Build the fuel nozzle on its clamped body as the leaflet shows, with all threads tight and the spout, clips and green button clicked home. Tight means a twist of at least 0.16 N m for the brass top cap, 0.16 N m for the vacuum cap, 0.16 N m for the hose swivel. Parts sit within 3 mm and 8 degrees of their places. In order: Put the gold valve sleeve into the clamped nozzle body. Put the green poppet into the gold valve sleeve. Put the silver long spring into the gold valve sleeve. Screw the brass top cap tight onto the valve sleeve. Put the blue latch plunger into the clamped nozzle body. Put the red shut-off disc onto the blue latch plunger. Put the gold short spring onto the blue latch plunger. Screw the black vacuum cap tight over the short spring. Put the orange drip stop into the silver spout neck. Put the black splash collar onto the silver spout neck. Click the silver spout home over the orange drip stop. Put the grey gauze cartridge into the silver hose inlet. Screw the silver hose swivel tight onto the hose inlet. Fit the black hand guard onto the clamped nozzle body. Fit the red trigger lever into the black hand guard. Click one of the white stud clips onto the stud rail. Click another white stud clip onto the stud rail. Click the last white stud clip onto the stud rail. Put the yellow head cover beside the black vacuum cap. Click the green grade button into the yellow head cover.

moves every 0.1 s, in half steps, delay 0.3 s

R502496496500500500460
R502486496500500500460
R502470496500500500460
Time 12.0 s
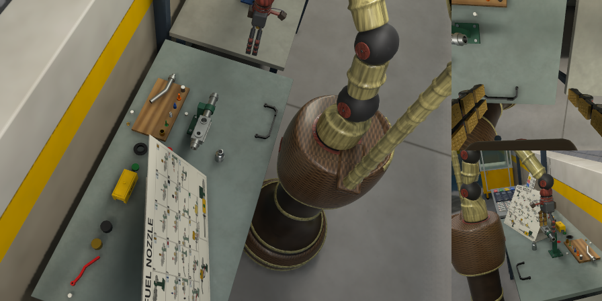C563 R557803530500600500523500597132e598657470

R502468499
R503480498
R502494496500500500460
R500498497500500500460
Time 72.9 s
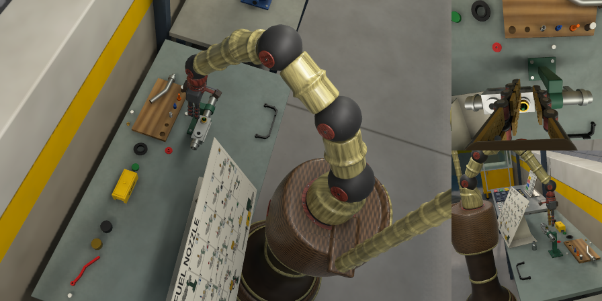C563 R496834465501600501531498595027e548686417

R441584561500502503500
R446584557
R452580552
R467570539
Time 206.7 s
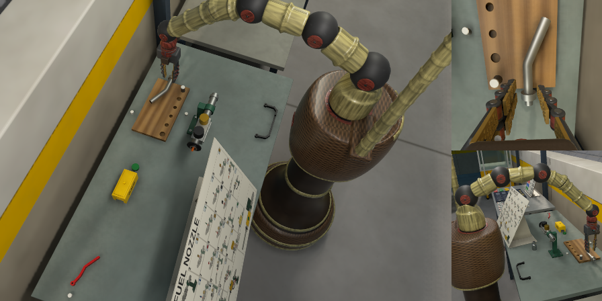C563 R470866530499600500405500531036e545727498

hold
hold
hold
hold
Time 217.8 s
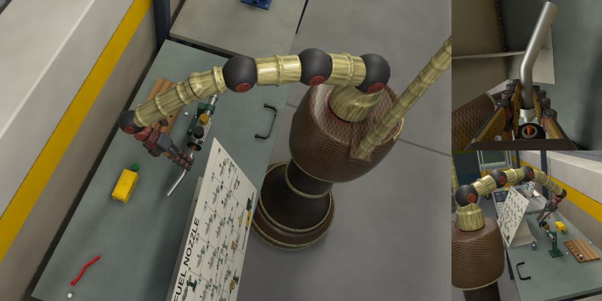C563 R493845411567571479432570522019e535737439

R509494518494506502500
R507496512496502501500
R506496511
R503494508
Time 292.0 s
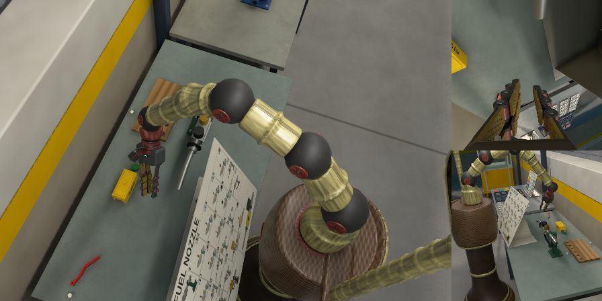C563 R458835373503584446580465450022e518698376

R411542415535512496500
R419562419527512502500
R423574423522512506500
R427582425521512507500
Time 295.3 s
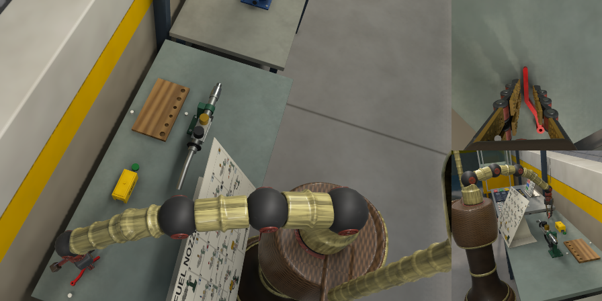C563 R408883323500600500564500423022e494751329

hold
R503496500500500500478
hold
hold
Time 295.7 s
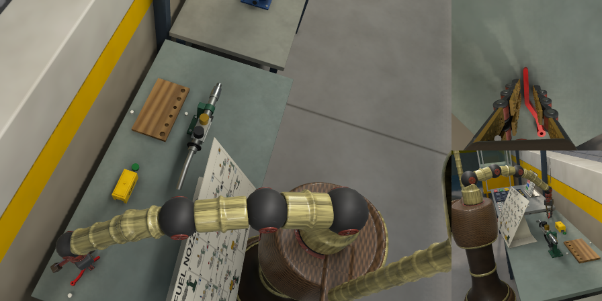C563 R408884323500600500564500423022e494752329

hold
R504496502
hold
hold
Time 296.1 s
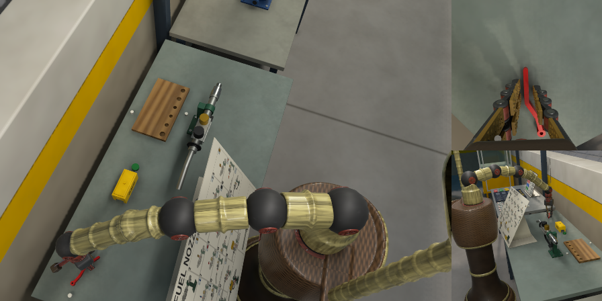C563 R408884323500600500564500423020e494753329

hold
hold
hold
hold
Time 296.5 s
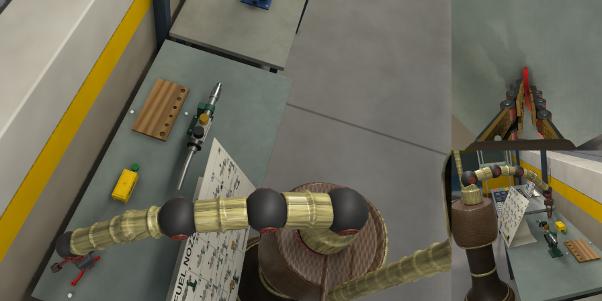C563 R408884323500600500564500423007e494753329

hold
hold
hold
R504492499
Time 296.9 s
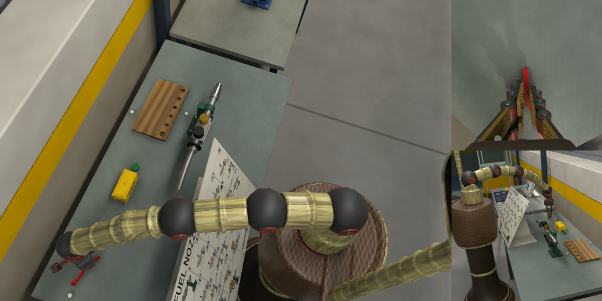C563 R408884323500600500564500423007e494753329

hold
hold
hold
hold
hold
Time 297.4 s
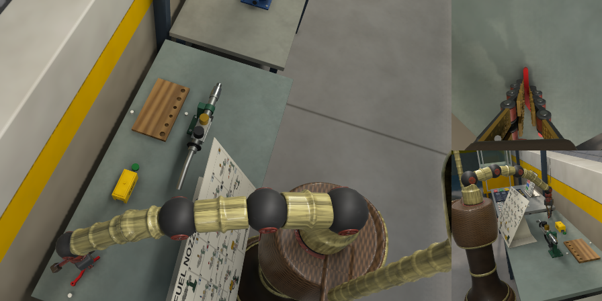C563 R408884323500600500563500423007e494752329

R504486502
R508472504497500500500
R519448515493498498500
R538430529488494494500
R557414547481488492500
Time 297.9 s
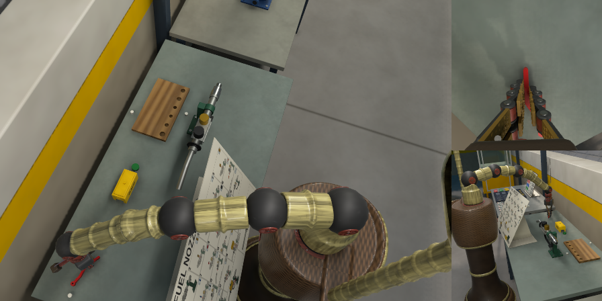C563 R408882323500600500564500423007e494750329

R571408559474484490500
R580404567470482488500
R581404569470482491500
R580404567466484496500
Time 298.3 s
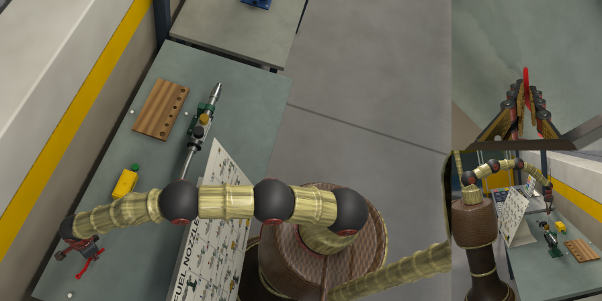C563 R418867331504599489569489428007e497730338

R582406566466486501500
R582404566465488507500
R583404567465490510500
R584414572464494515500
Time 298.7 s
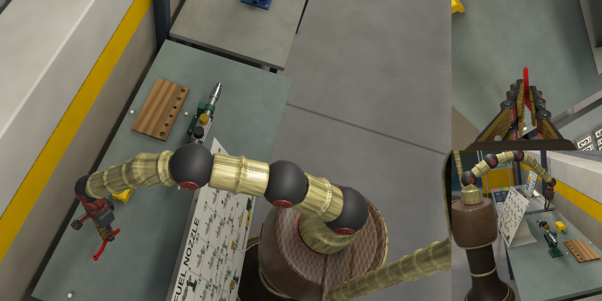C563 R433849345509594468575473440007e504711353

R586432578464498518500
R593456584464504525500
R597474592465510530500
R601488597465514533500
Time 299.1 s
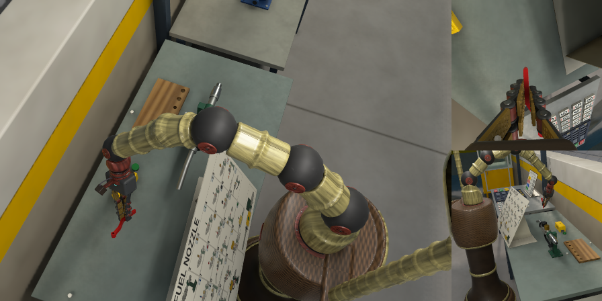C563 R449833359502585447581468450007e516697370

R601492597466516534500
R599494595469518539500
R599492595475522540500
R599492595485530542500
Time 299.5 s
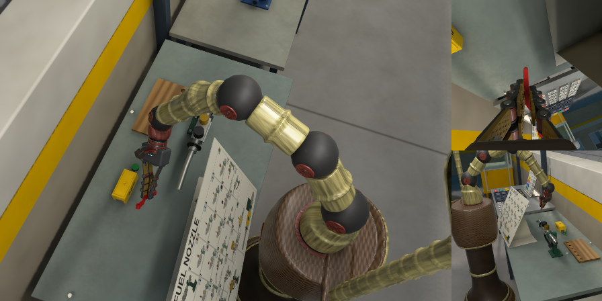C563 R468829378479567429583473451007e531696391

R598492594494536548500
R598492594502542549500
R598494594507544548500
R598494596510546545500
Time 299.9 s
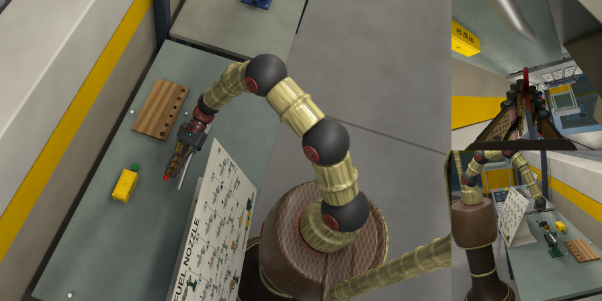C563 R485828396452549427579487439007e545700406

R598494596513548546500
R598494596524548540500
R598494596534550534500
R598492596542552528500
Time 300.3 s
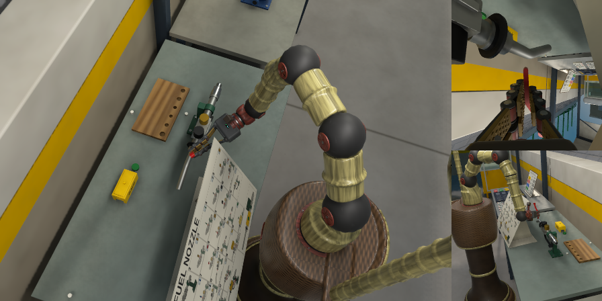C563 R506827418416527454552517416007e575708423

R599492595547554522500
R596496595548554516500
R588504591547552512500
R560532577543542507500
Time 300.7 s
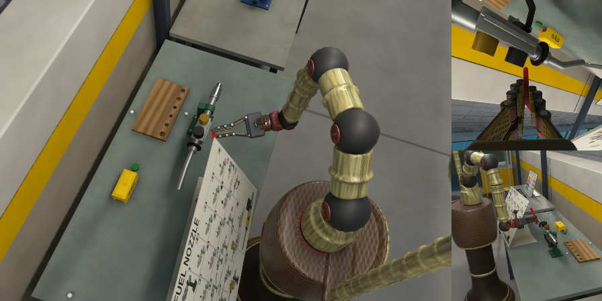C563 R526826439401514492513547413007e596713427

R528564562540530502500e511590534
R493596543533518500500
R472616532529510498500
R462622522526504495500
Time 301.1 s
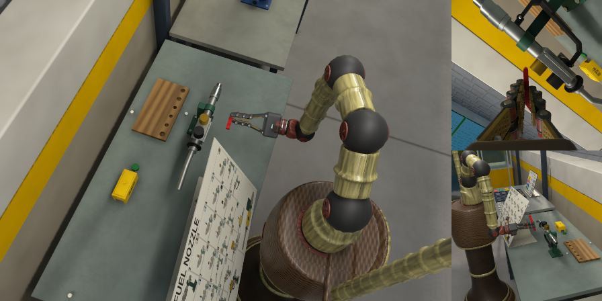C563 R538830454403505522488569429007e606720427

R461614518524504494500
R458584515516504495500
R459552512510502497500
R465522510
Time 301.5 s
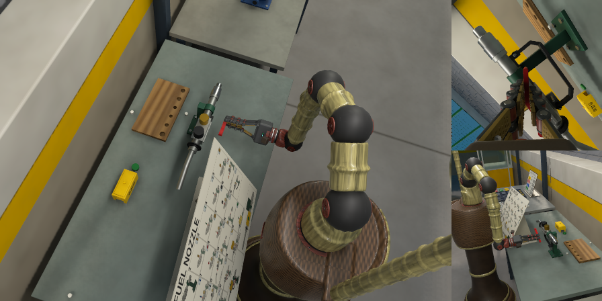C563 R533856462404500529484583447007e600751433

R475506504
hold
R496496498502500499500
hold
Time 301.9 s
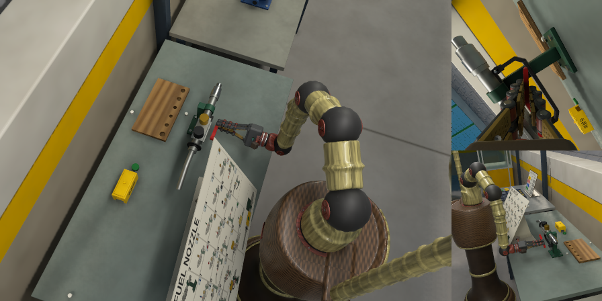C563 R526864464405500530485586451007e594759433

hold
R500496497
hold
R499496496
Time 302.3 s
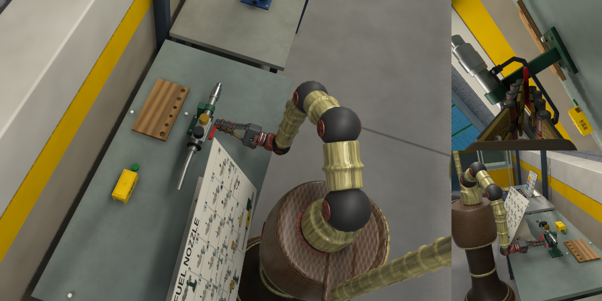C563 R526864464405501530485586452007e593759433

R498496494
hold
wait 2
R499490498498500501500
R497484500
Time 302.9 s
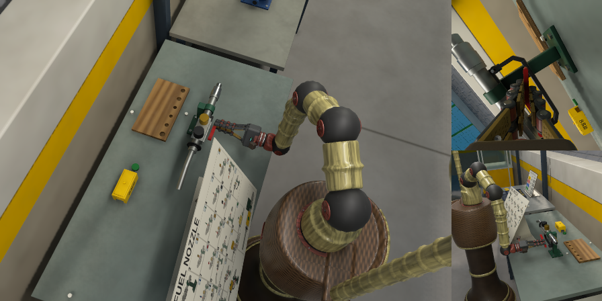C563 R525864464405501530485586452007e593759433

R494480499498502501500
R494480499
R490486500
R488490504
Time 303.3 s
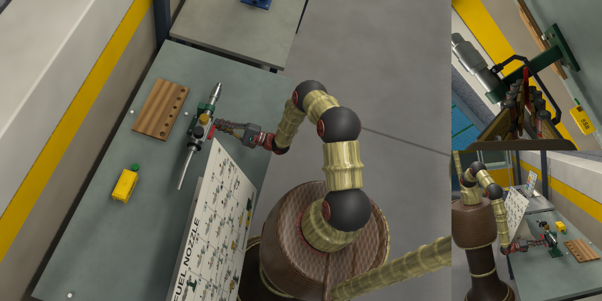C563 R524862464405500531485586451007e592757433

R484496505
R484496505
R488496501
hold
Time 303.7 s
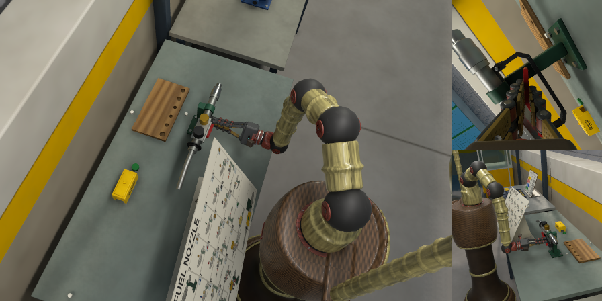C563 R522860465405500531484586451007e590756433

hold
hold
hold
hold
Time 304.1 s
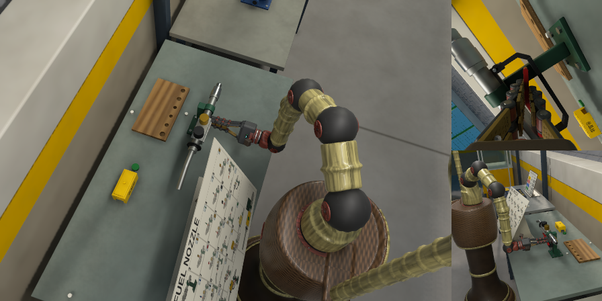C563 R520860466405500531484586451007e588756432

R490496500
R482496504
R478500504497500502500
R484502502492500503510
R492502499494500502508
R499498498
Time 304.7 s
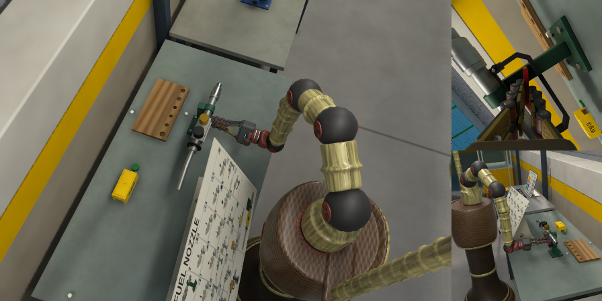C563 R518860466405500531484586451007e586756432

hold
hold
hold
hold
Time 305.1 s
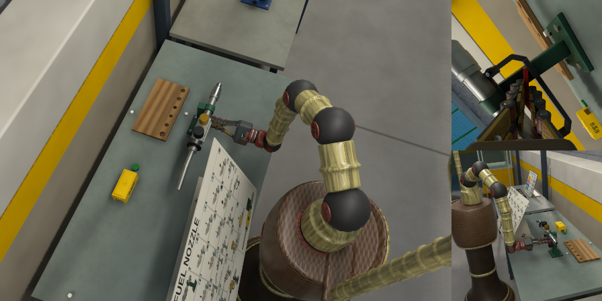C563 R516861467405500531483584448010e585757432

hold
R511496494
R521494491
R538490483499498498500
R548480480496492498514
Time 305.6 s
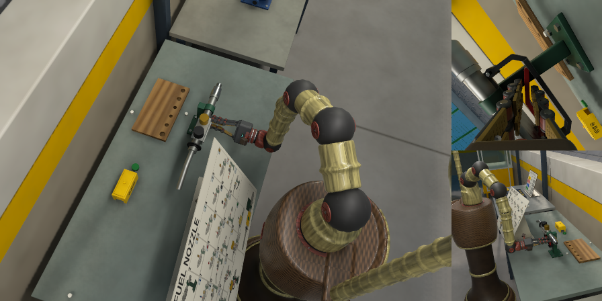C563 R516861467405500531483584448015e585757432

R550452479491480492500
R542420480488464484500
R534390481484452477500
R528382484481444472500
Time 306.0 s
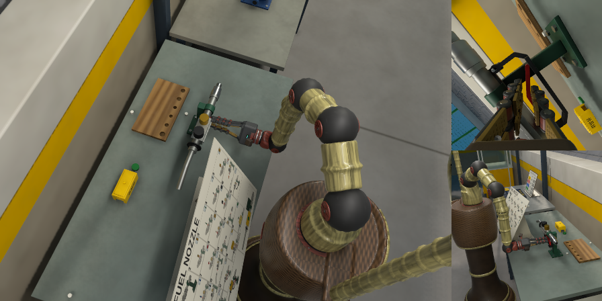C563 R524859464404502528486583446015e594751433

R507392499487446464500
R483414521500450457500
R447444549516456452500
R420466570528460448500
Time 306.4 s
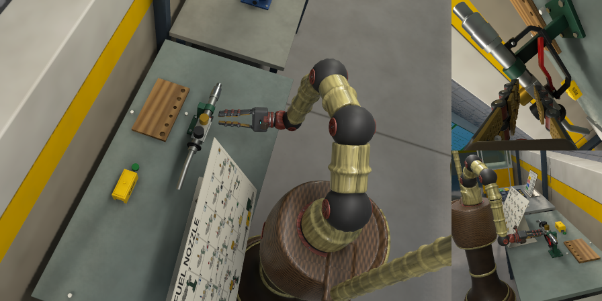C563 R530842461401516501512577438029e600729434

R406478581534460449500
R407482582535460447500
R415494579534462449500
R423512570532464450500
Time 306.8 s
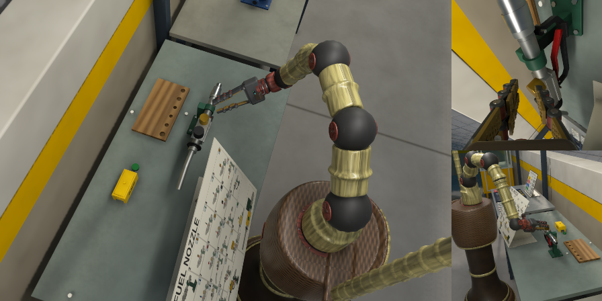C563 R519830471419552473558569458029e584707430

R440550549529474452500
R455586533530482454500
R468614517531490455500
R471624515532492457500
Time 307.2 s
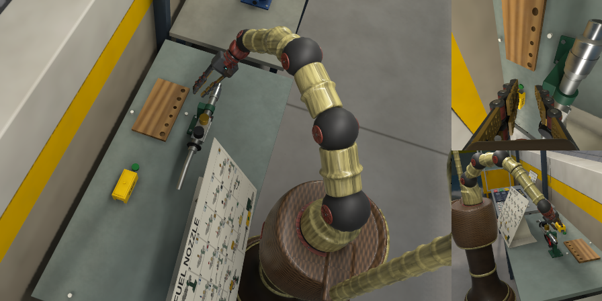C563 R503830486446579470584553488029e570709430

R475628510530494457500
R478624507529494459500
R484604505524496469500
R492582499515498481500
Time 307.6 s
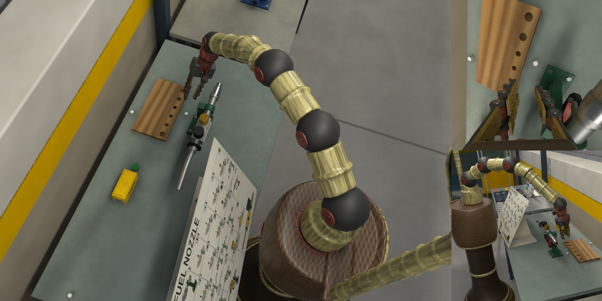C563 R494854492480597486597521507029e550727427

R499550498507500489500
R506528495
hold
R504500495
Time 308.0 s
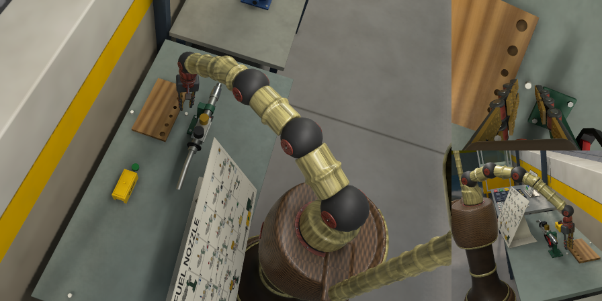C563 R489873494499600499599501512029e541743425

hold
hold
hold
R503504498
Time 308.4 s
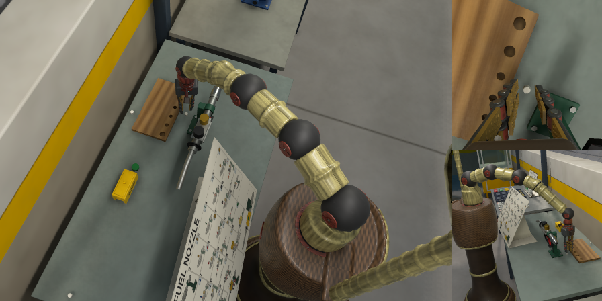C563 R490876494500600500599500511029e541745425

R505512496
R504524495501498502500
R502526496
R504524495
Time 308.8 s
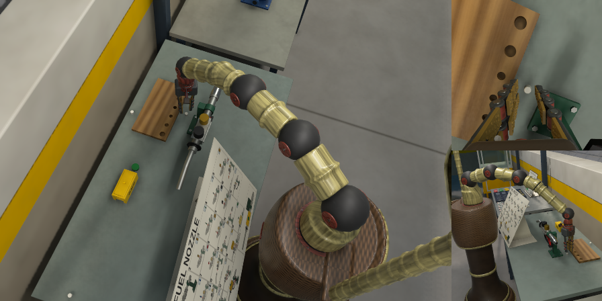C563 R490877494500600500599500511029e541746425

R505518496502500499478
hold
hold
hold
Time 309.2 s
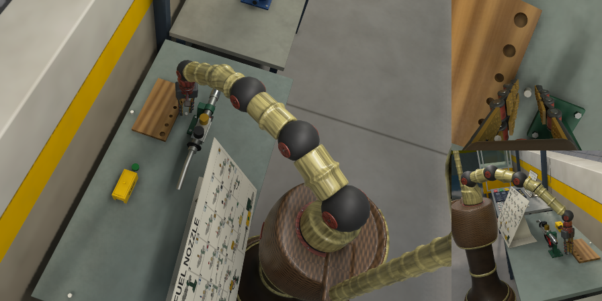C563 R490880494498600501599502512029e541749425

hold
R509514488
hold
hold
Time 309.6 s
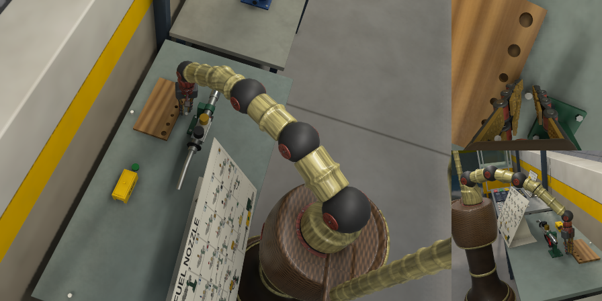C563 R490881495498600502599501513012e541749425

R506510488
R506502488
R506488488496502501500
R506456488489508509500
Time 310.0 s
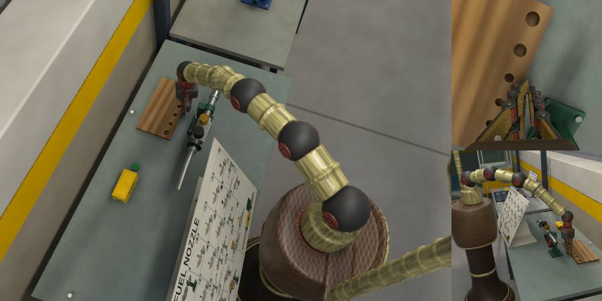C563 R490881495499600502599501512003e541749425

R505418494484516518500
R508380497475526530500
R509366493467534539500
R511358494459538542500
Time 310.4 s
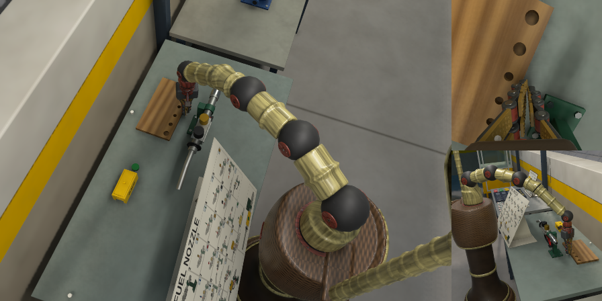C563 R490877494496600498600504509003e543742426

R511364489455538543500
R519380470454540541500
R531398443454544541500
R548420415454546538500
